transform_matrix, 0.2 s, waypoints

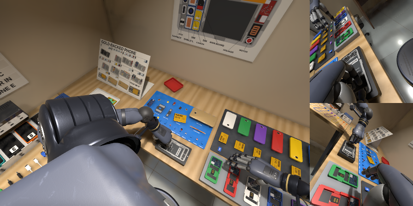R 460 -65 89, -4 26 -97, -13 96 26, 96, tips 15 -12 123, 21 106 124, 4 106 125, -13 107 122, -28 104 102. L 298 258 29, -1 9 -100, -41 91 8, 4, tips 18 -33 106, 18 -61 108, 7 -43 74, -10 -40 66, -21 -39 59. Base. Head 51 51. Camera 98 60 716, 39 49 -78, 78 -62 0
right matrix: -0.991 -0.128 -0.036 0.460 -0.133 0.958 0.256 -0.065 0.002 0.259 -0.966 0.089; gripper: 0.096; thumb: 0.015 -0.012 0.123; index: 0.021 0.106 0.124; middle: 0.004 0.106 0.125; ring: -0.013 0.107 0.122; little: -0.028 0.104 0.102
left matrix: -0.910 -0.415 -0.006 0.298 -0.414 0.906 0.090 0.258 -0.032 0.084 -0.996 0.029; gripper: 0.004; thumb: 0.018 -0.033 0.106; index: 0.018 -0.061 0.108; middle: 0.007 -0.043 0.074; ring: -0.010 -0.040 0.066; little: -0.021 -0.039 0.059
base: 0.000 0.000 0.000
head: 0.898 0.891

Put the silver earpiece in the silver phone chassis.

left matrix: -0.910 -0.415 -0.006 0.298 -0.414 0.906 0.089 0.258 -0.031 0.084 -0.996 0.032; index: 0.018 -0.060 0.108; middle: 0.007 -0.043 0.073; ring: -0.010 -0.041 0.065
head: 0.896 0.891
